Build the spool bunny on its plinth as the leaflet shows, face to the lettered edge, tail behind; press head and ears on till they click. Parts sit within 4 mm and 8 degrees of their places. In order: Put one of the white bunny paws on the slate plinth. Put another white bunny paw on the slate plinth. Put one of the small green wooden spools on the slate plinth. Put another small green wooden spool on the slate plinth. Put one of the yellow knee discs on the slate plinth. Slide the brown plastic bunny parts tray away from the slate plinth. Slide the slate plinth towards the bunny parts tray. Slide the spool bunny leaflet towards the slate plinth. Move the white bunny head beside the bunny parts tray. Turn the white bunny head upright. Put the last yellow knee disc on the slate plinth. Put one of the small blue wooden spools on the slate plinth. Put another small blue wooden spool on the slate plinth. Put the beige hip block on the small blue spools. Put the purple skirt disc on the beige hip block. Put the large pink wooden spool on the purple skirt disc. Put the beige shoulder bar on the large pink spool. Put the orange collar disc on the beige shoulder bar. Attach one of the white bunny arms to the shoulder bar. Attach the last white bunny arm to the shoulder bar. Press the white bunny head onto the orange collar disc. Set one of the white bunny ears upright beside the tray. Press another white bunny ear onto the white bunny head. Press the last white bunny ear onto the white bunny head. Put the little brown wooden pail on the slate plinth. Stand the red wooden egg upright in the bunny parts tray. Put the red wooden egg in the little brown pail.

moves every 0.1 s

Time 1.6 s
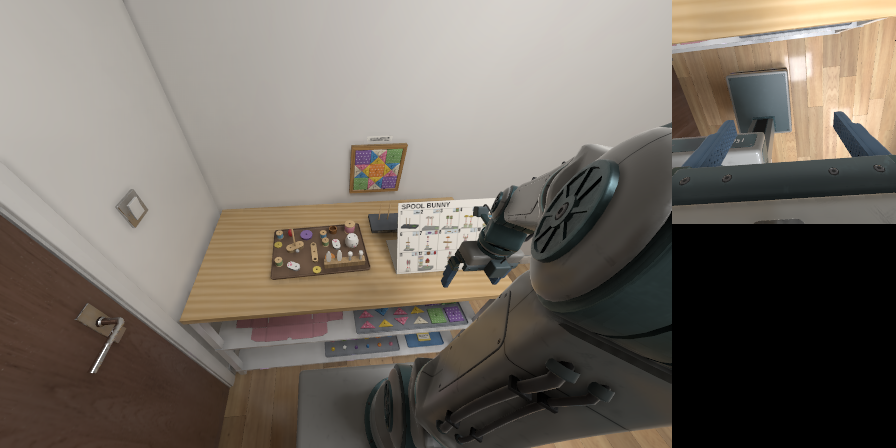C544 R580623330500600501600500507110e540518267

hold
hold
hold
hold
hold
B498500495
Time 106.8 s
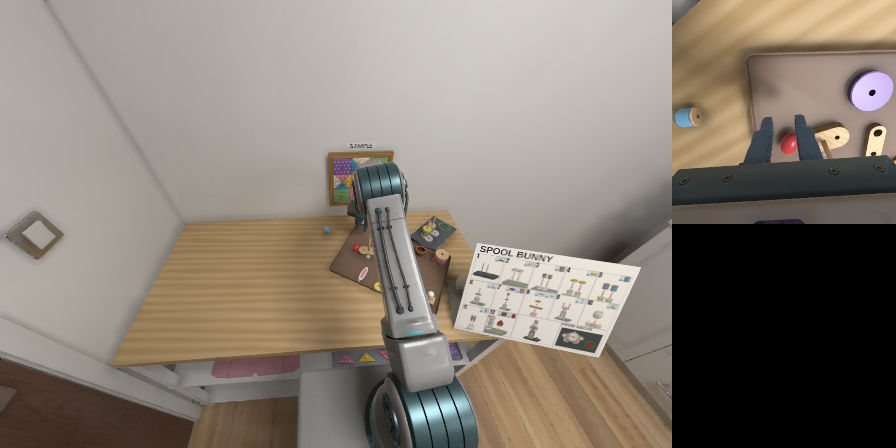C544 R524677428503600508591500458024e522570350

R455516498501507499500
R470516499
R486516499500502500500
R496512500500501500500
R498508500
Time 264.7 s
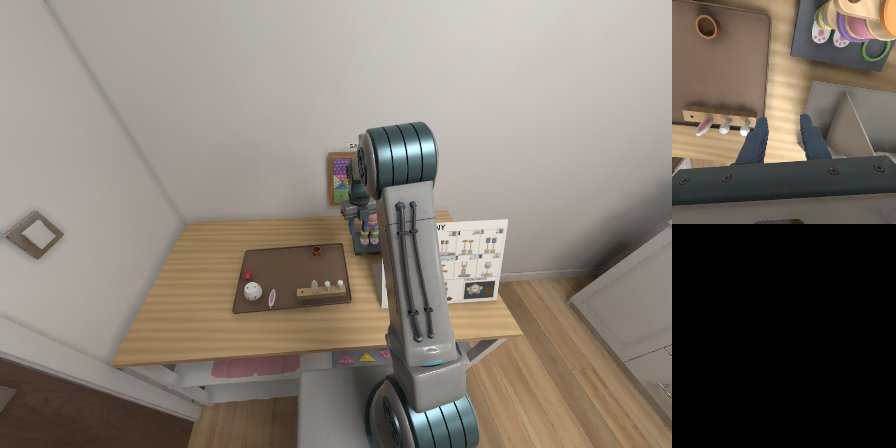C544 R518649393503600491595500532035e521541326

R477530455496498499500
R477529455497497499500
R478530456497497499500
R479529459497498499500
R481528465497499499500
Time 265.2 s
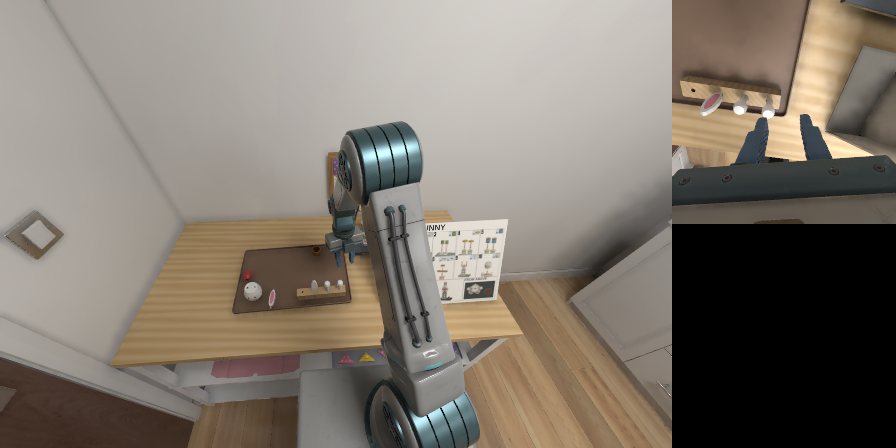C544 R507664371505599486593500536035e514540323

R488524477498499499500
R494520489
R499514496
R500508498
hold
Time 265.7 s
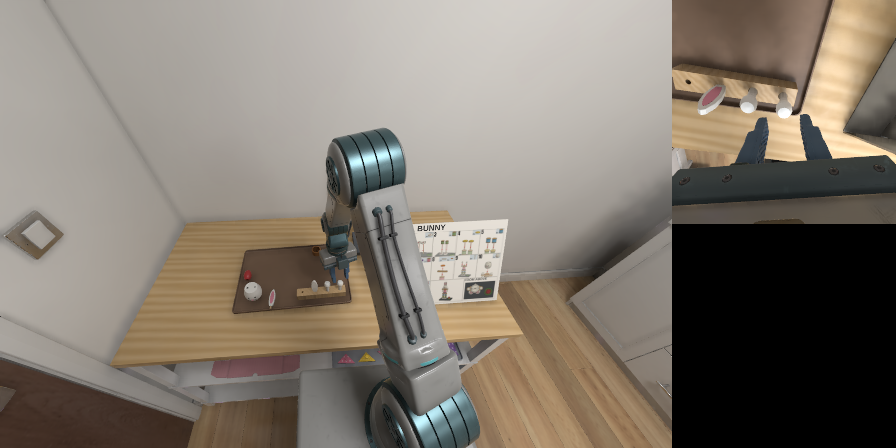C544 R503673364506599484593500536035e510543326

hold
hold
R500508500
R501517500
R501521500499500500500
R500517501
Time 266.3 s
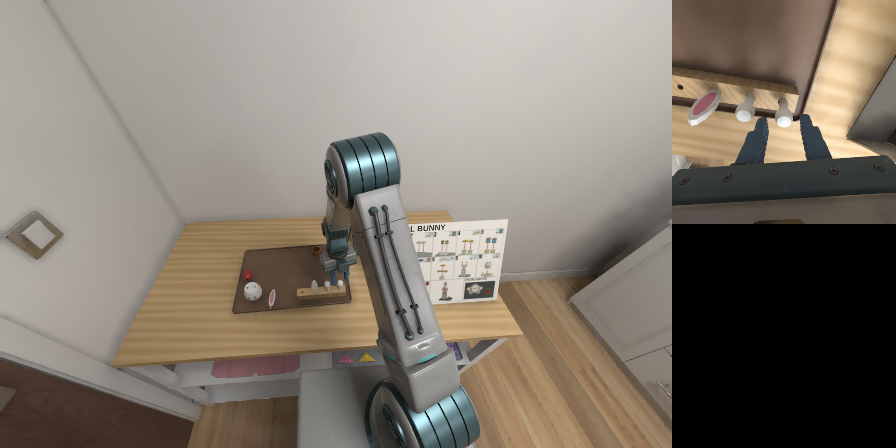C544 R503677365506599484593500536035e510547329

R500509500
hold
hold
R501500500500500500465
hold
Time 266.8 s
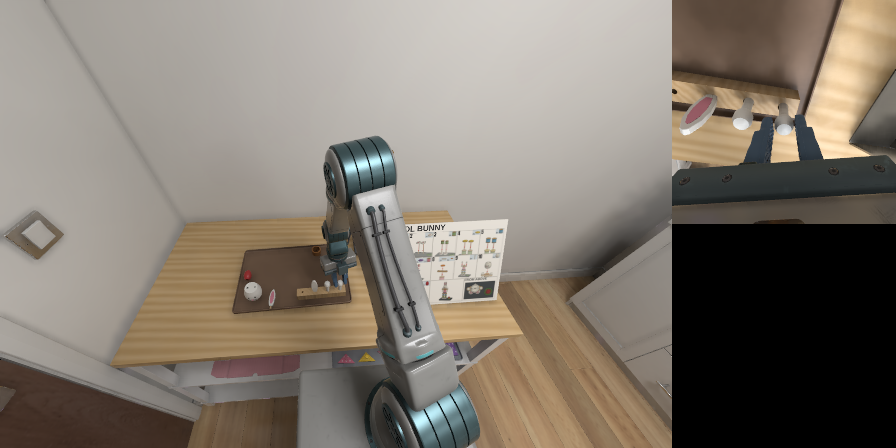C544 R503681365506598484593500536020e509548331

hold
hold
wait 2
R500493500
R500485500
R500476500
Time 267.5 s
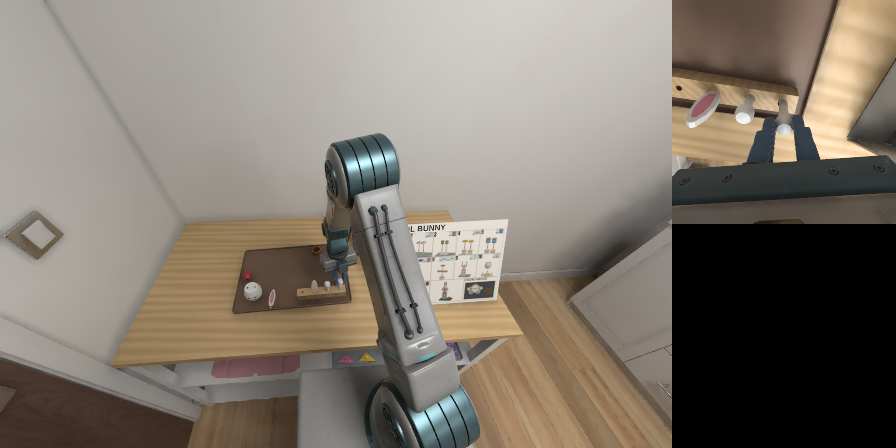C544 R504677365506598484593500536020e510546329

R500471501500499500500
R503466510500496500500
R507464521500491500500
R512464533500487500500
R514467539500484500500
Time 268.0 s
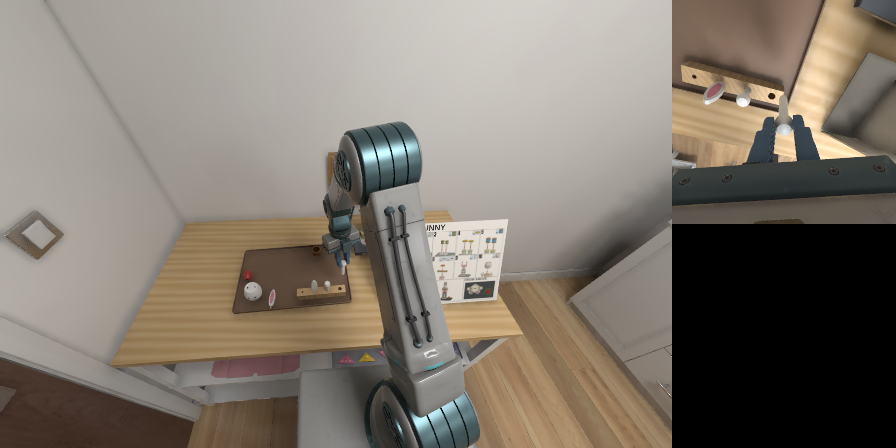C544 R507660374508599485587500549020e514540323

R515468542500483500500
R515469542500483500500
R515469543500483500500
R515469543500482500500
R515469543500482500500
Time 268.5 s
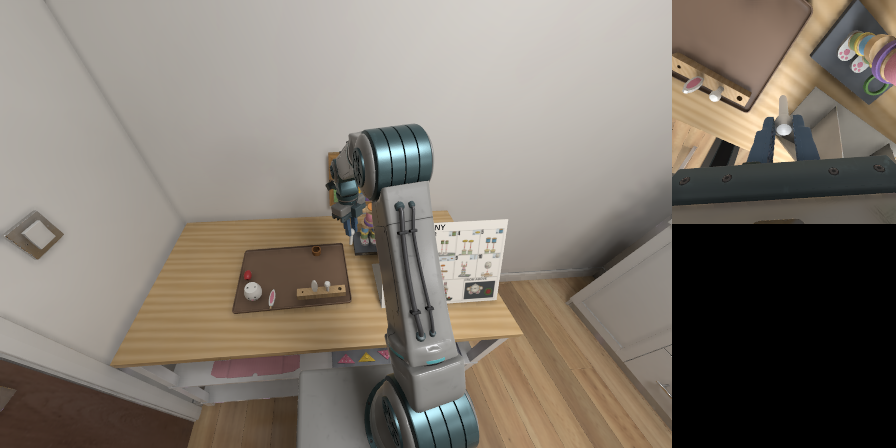C544 R513645393512598488571500571020e520542327

R515469542500482500500
R515468542500483500500
R515469542500483500500
R515471540500484500500
R512475535500485501500
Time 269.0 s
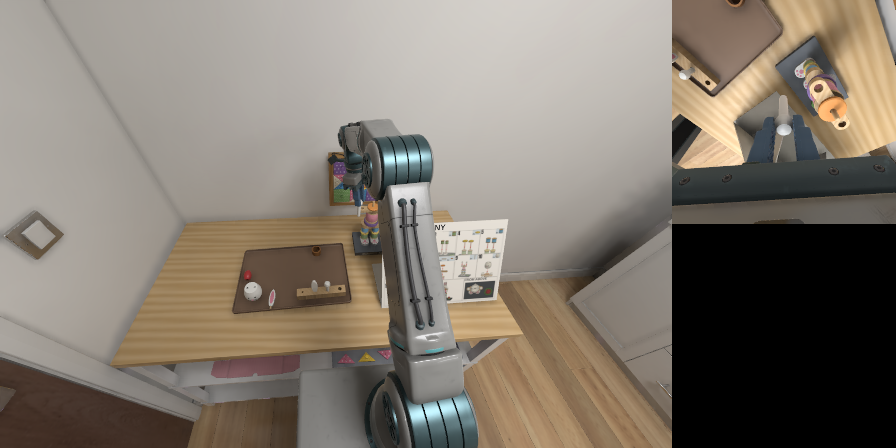C544 R522628415516598492545501590020e524549336

R509481526501489500500
R506487518501493500500
R503492510500496500500
R502496506500498500500
hold
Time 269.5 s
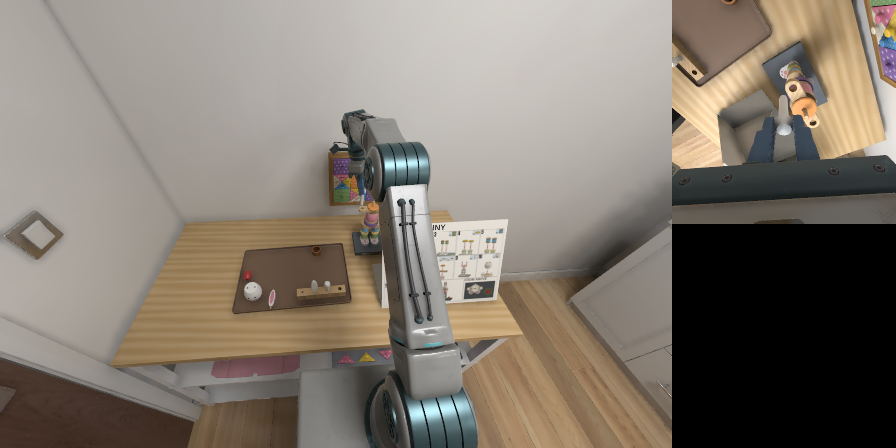C544 R524623422516598494536500593020e526554340

hold
hold
R502505506
R505510511
R505515511
R503516506
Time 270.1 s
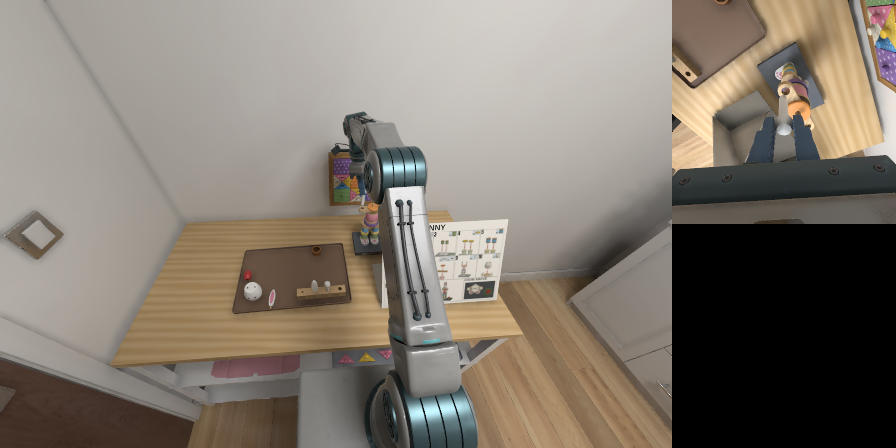C544 R525626425516598494536500593020e526558343

R501514501
R500511500
R500509500
R500509500
R500514499
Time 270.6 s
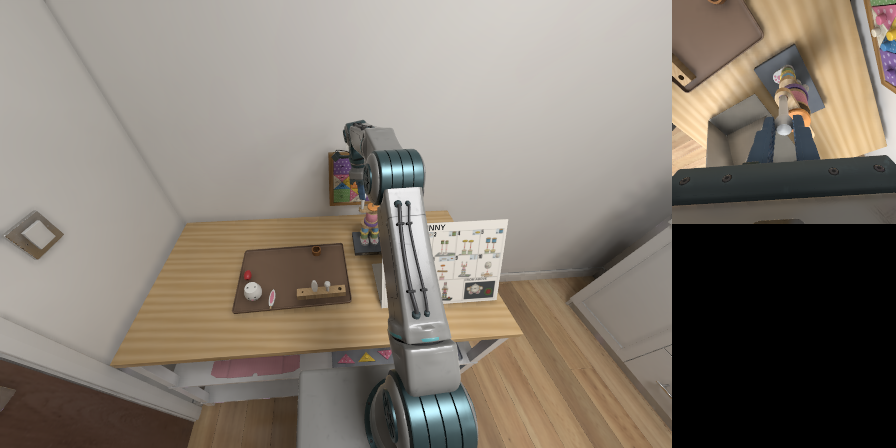C544 R525632426516598494536500593020e526559344

R500519500
R500524500
R500524500
R500520499
R500514499
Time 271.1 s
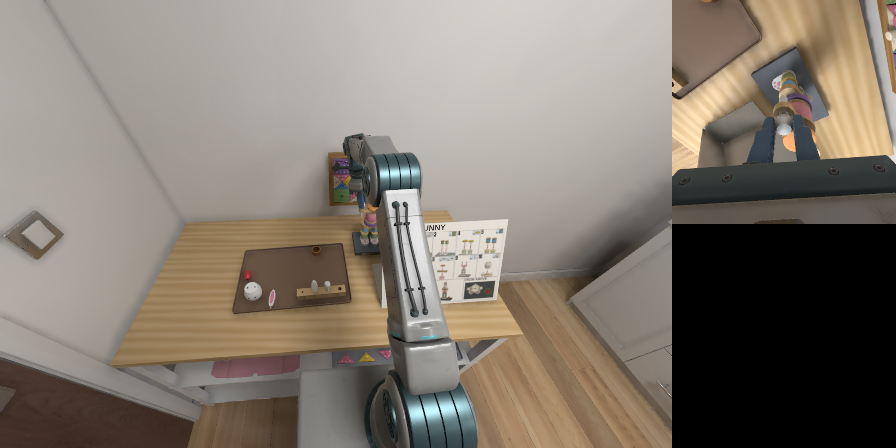C544 R525643426516598494536500593020e526562346

hold
R501503500
hold
hold
R500501500500499500510
hold
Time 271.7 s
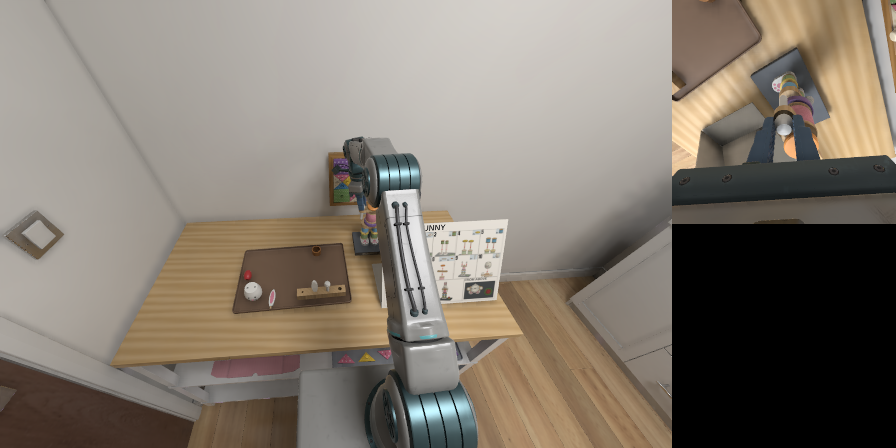C544 R525644426516598494535500594021e526562346

R500500500500500500500
hold
hold
hold
R500496500
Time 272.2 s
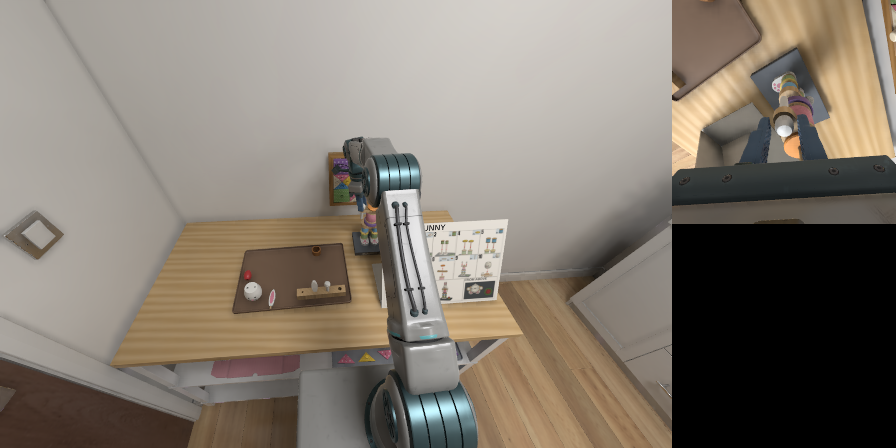C544 R525644426516598494535500594030e526562346

R500492500
R500487500
R500484499
R497480493e496488491
R492480485
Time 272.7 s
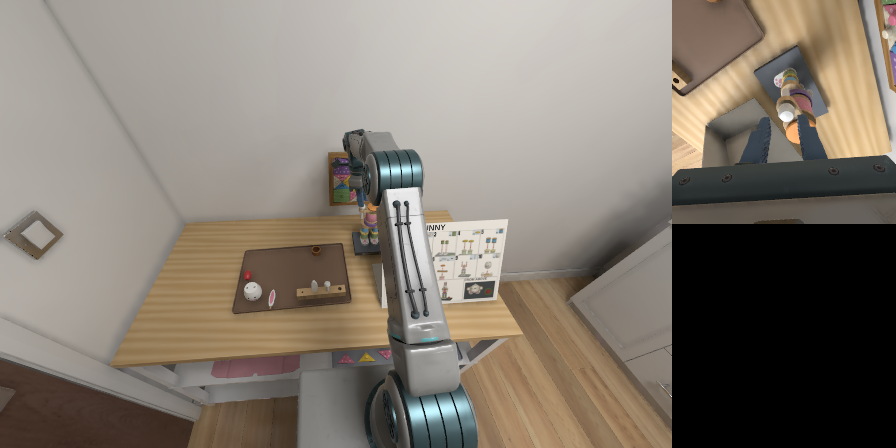C544 R525637424516598494535500594030e526559344

R485493473
R480510463500500500505
R478522457
R476524456
R477524457
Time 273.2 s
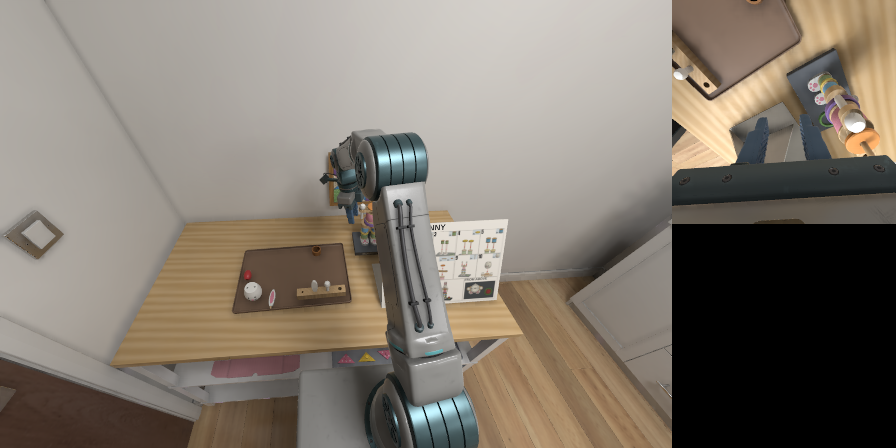C544 R514644405516599494535500594035e521547334

R477524457
R478524457
R478524457
R478524457
R477524457
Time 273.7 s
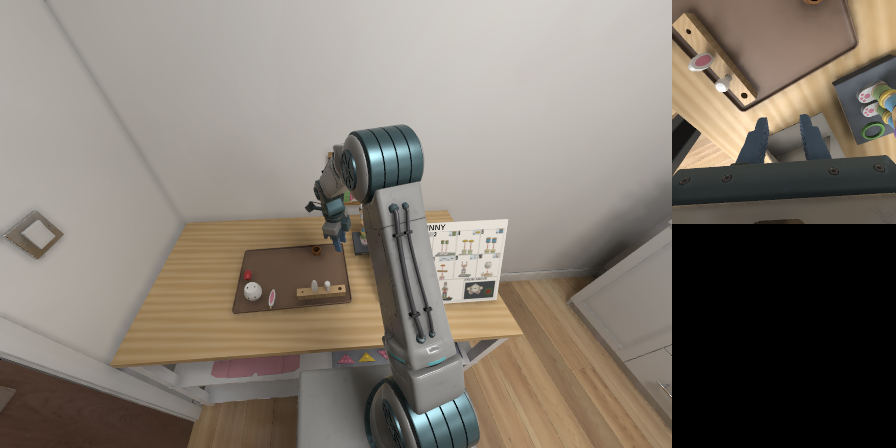C544 R503656384516599494535500594035e516542326

R477525457
R478525458
R480524461
R483523467
R489521479
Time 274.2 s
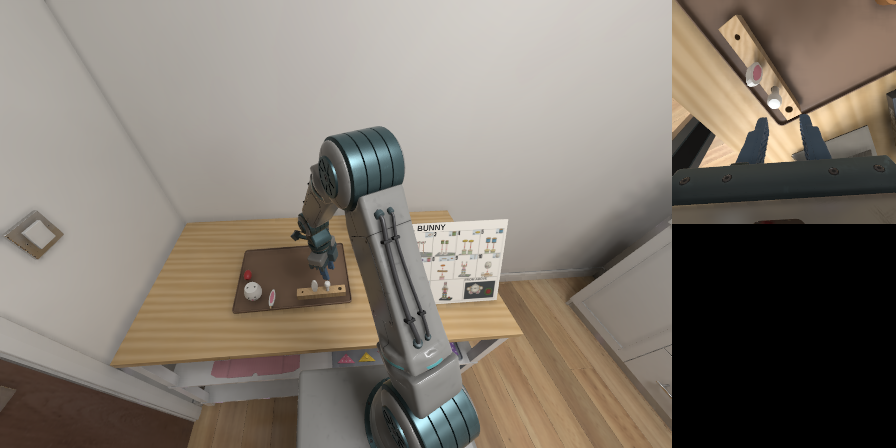C544 R493668365516599494535500594035e508541322

R495517490
R498512497
R499507498
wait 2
R501500500
hold
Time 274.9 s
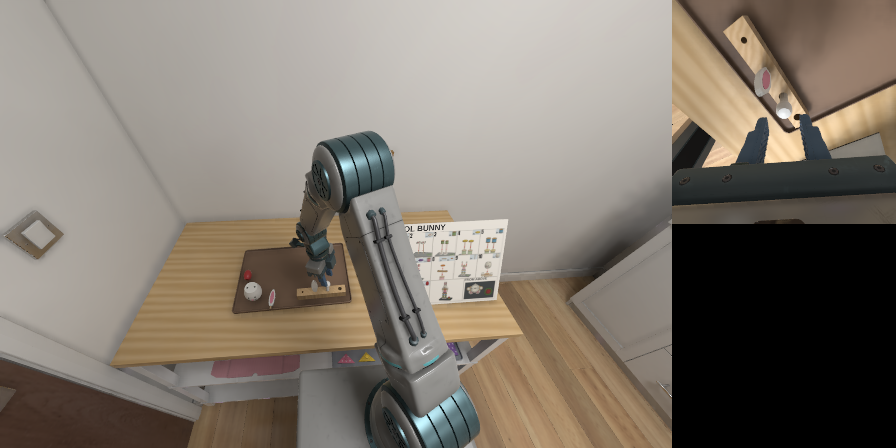C544 R492673364516599494535500594035e506543324

hold
R500509500
R500517500
R500520500
R500516501
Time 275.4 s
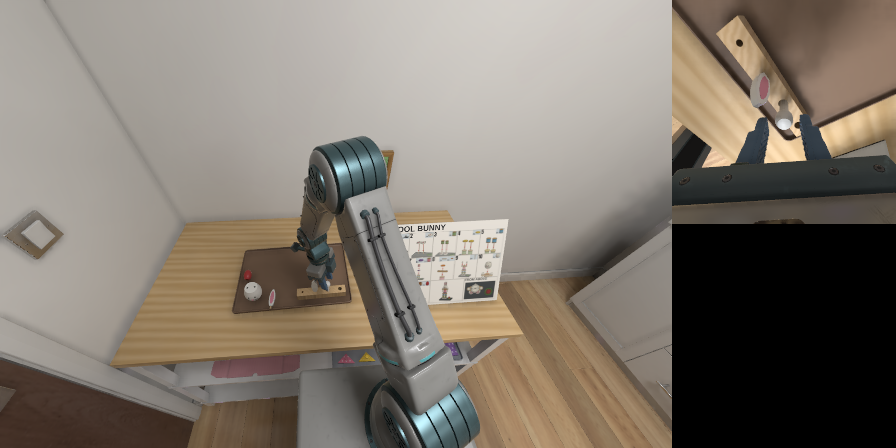C544 R492679363516598494535500594035e504546326

R501510500
hold
hold
R500499499500500500465
hold
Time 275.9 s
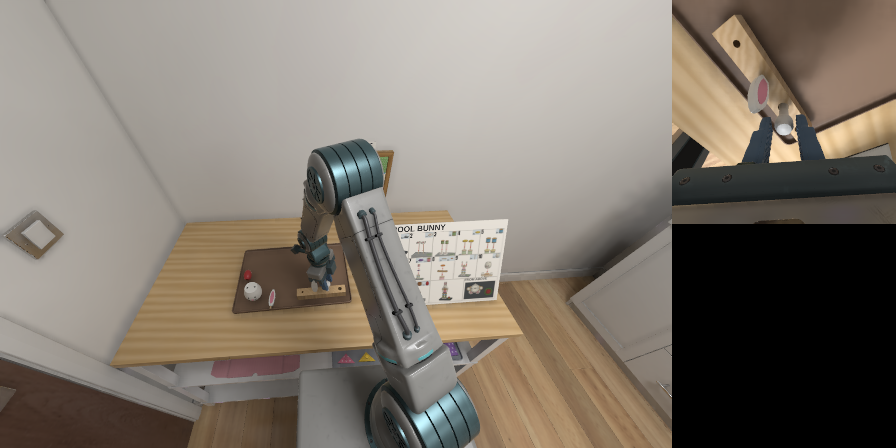C544 R492681364516599494535500594020e503548328

R500500500
hold
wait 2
R500493500
R500485500
R500476500
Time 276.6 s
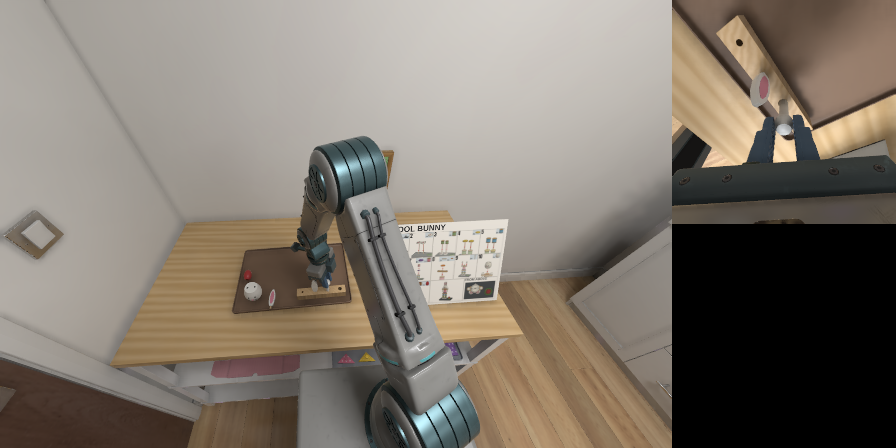C544 R492677364516599494535500594020e504546326

R502471502
R508466511
R517463521
R526464530
R530467536e518494499
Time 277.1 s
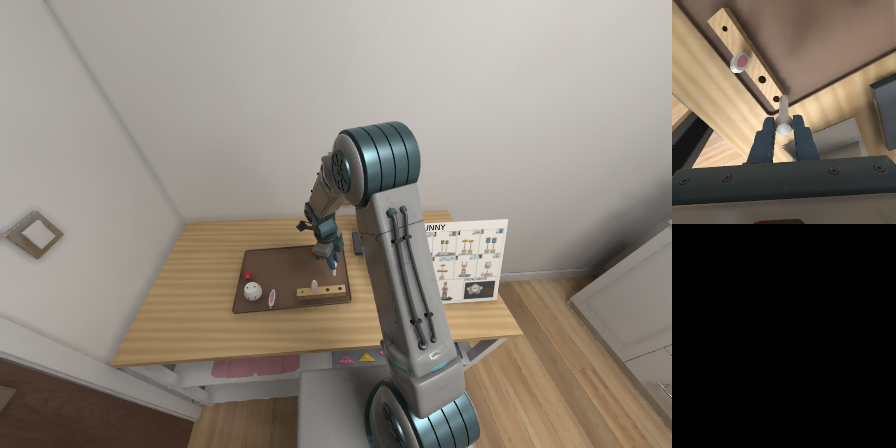C544 R500660372516599494535500594020e512539321

R532469539
R532469540
R534469540
R534469539
R533469539
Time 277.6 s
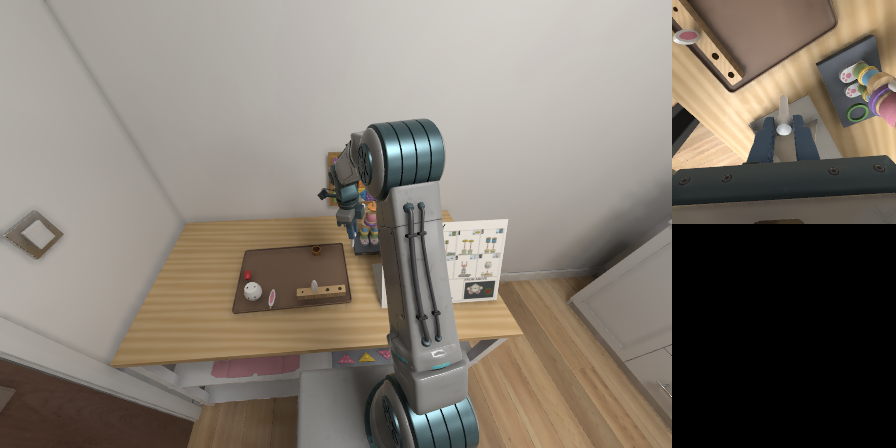C544 R516644392516599494535500594020e521539324

R533469539
R533470540
R533470540
R533470539
R533470539
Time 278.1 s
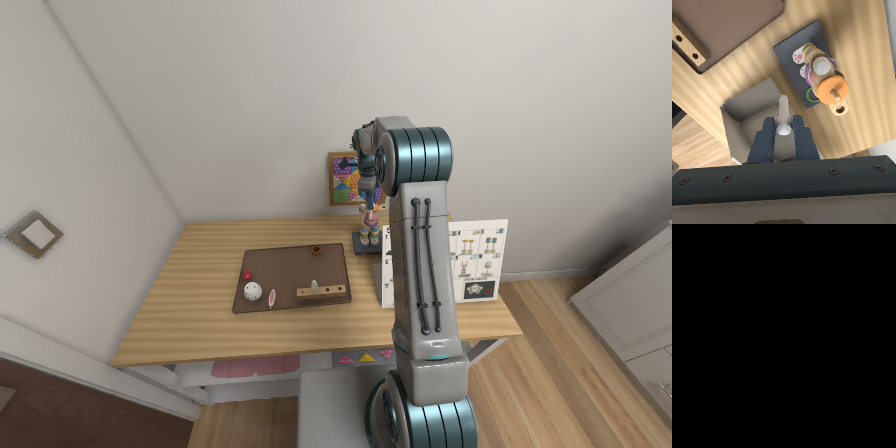C544 R533628412516598494535500594020e528544331

R531472537
R528476534
R520489523
R512503513
R504509506
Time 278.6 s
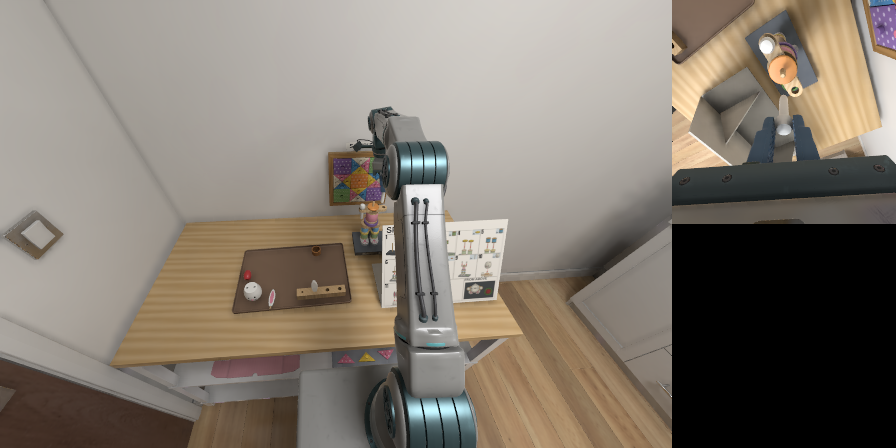C544 R543621423516598494535500594020e534553340

R502506503
hold
R501501500
hold
hold
R505504505
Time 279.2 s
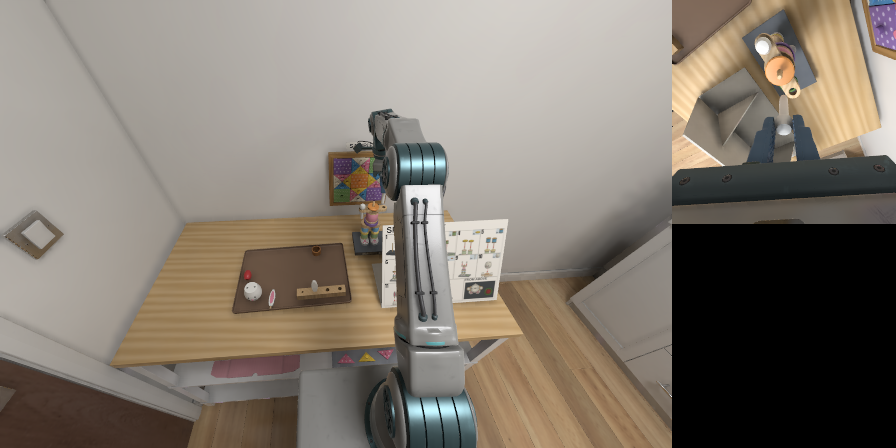C544 R544623424516598494535500594020e534554341

R509509509
R509515509
R505517505
R501514501
R500511500
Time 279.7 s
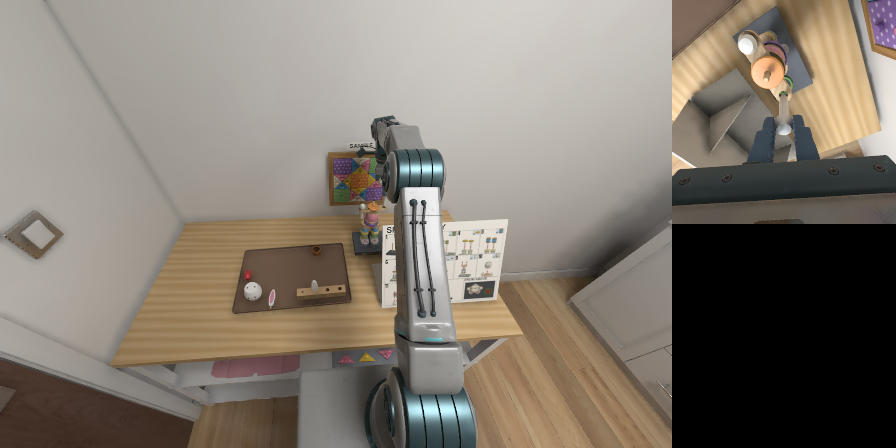C544 R547629428516598494535500594020e535559345

R500509500
R500509500
R500513499
R500519499
R500524499
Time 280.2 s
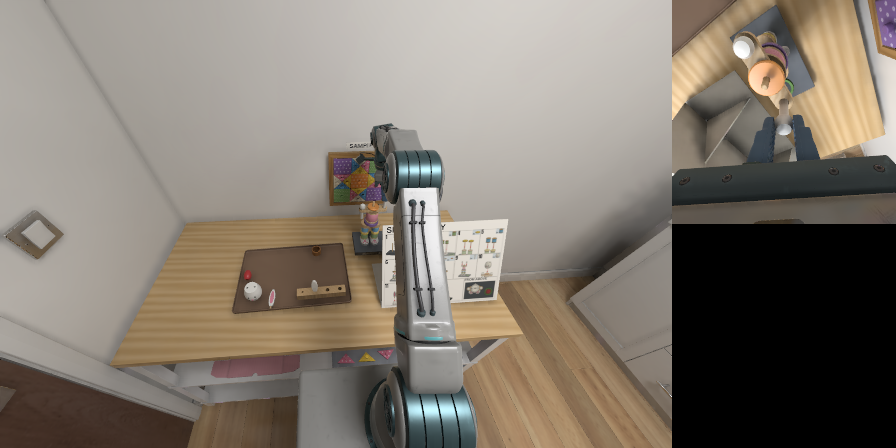C544 R547636427516598494535500594020e535560346

R500524500
R500520500
R500514500
R500507500
hold
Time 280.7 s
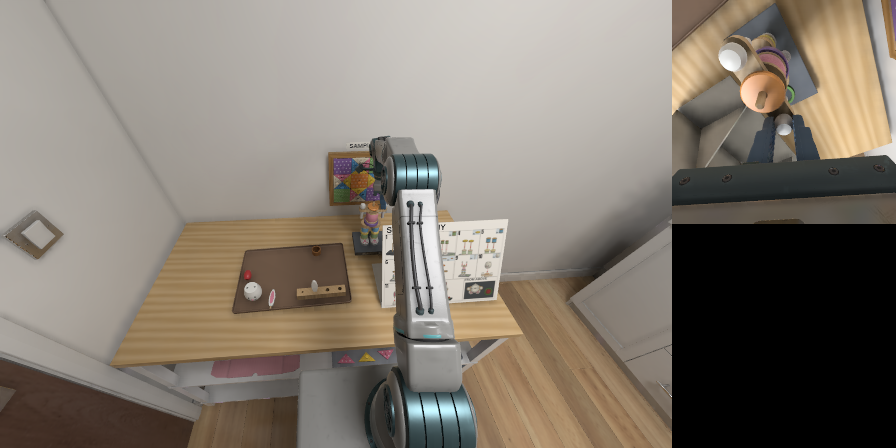C544 R547644427516598494535500594020e535562347

R499501500
hold
hold
R500501500500500500510
hold
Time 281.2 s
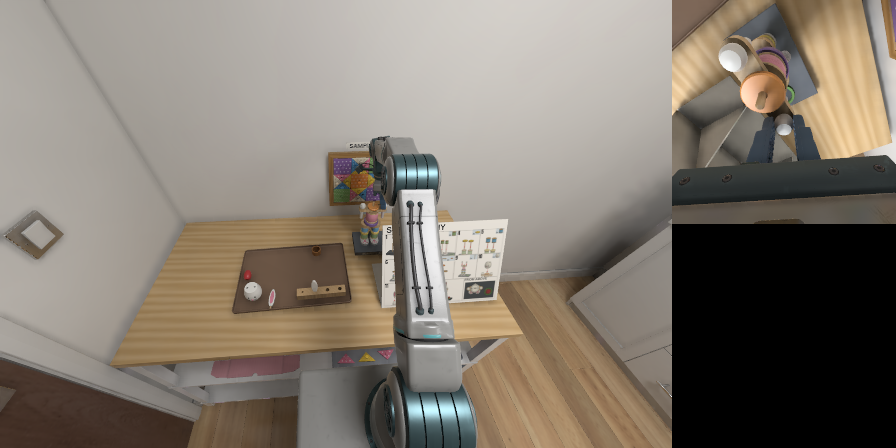C544 R547644428517598494535500594020e535563347

hold
hold
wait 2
R500496500
R500492500
R500487500
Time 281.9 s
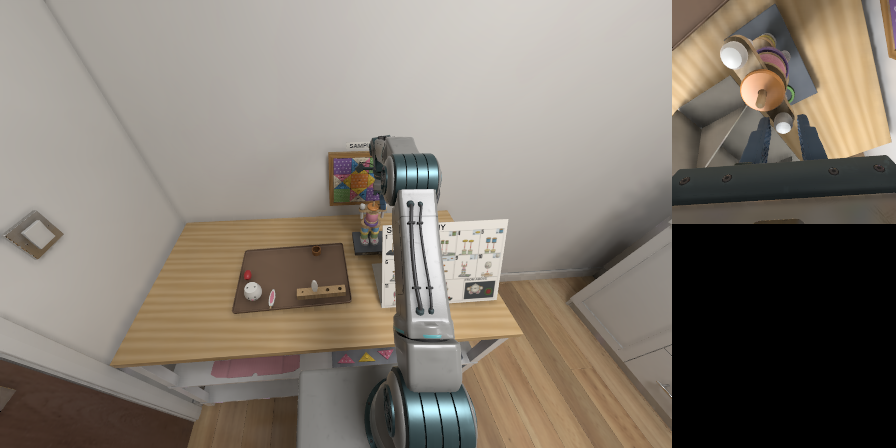C544 R547643428517598494535500594030e535562347

R499483499
R495474498
R489467494500501501500
R473474486500502501500
R459490477500503502540
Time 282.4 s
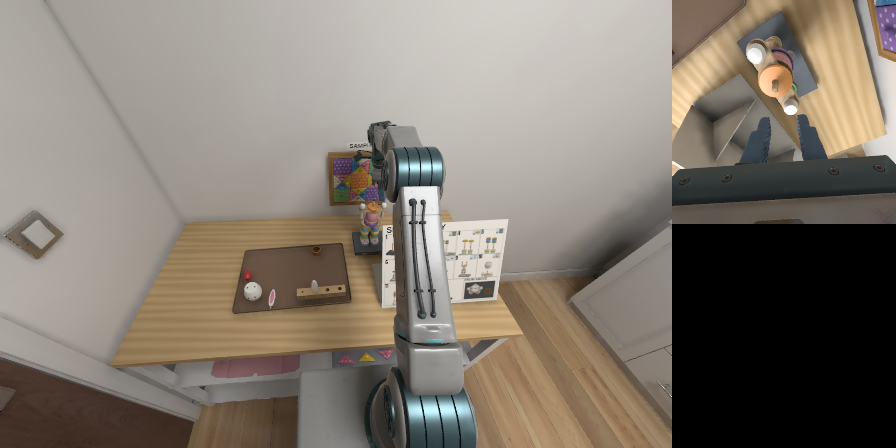C544 R542631425515599494537500593030e533556343

R449505473501504502540
R449513472501505502540
R450516471501505502512
R449517472500504502500
R449516472501504502500
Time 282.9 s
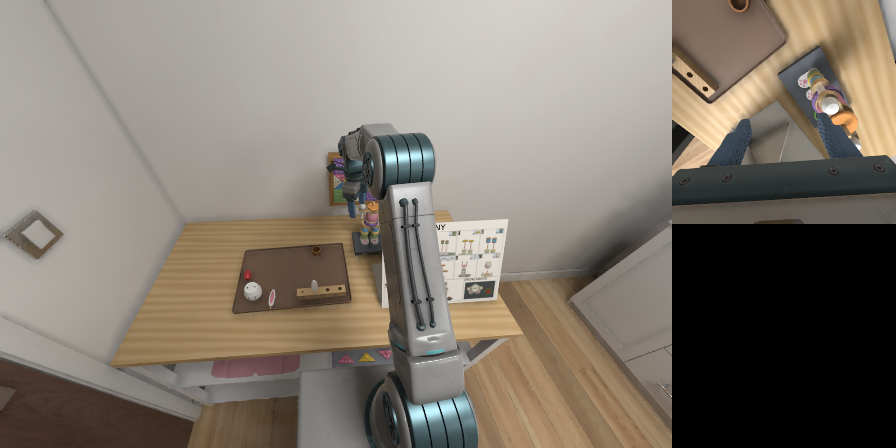C544 R517637411512599495543500590074e523547334

R449517472501504502500
R449517472501504502500
R449517471500504502500
R449517472501504502500e475498490
R449517472501505502500
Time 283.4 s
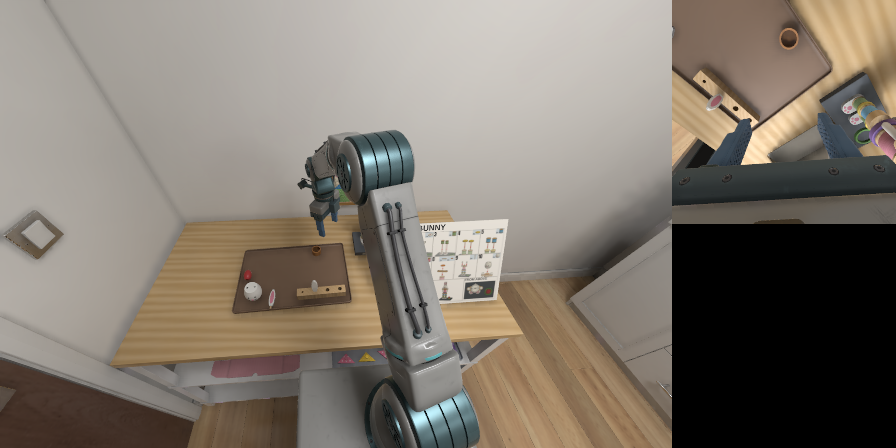C544 R491646397508600495550500587074e513545328

R449517472501504502500
R449517472501504502500
R450517472501504502500
R449516472501504502500
R449517472501504502500
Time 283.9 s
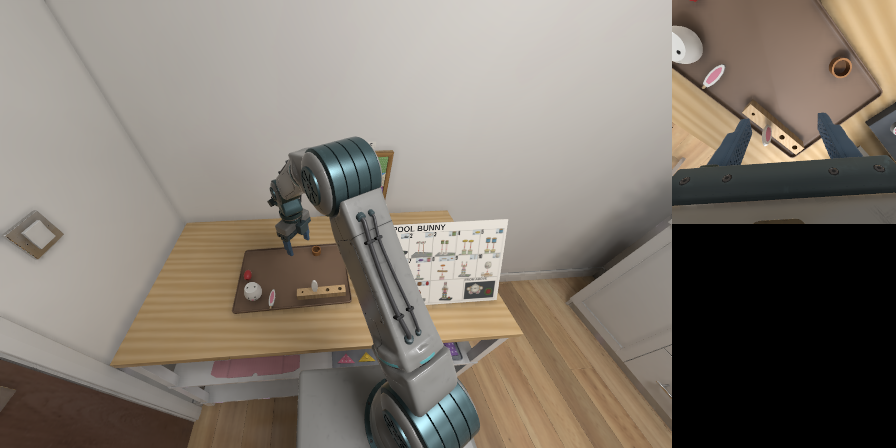C544 R465654383505600497556500583074e500546324

R449517472501504502500
R449517472501505502500
R450517472501505502500
R450517473502504501500
R451519473502504501500
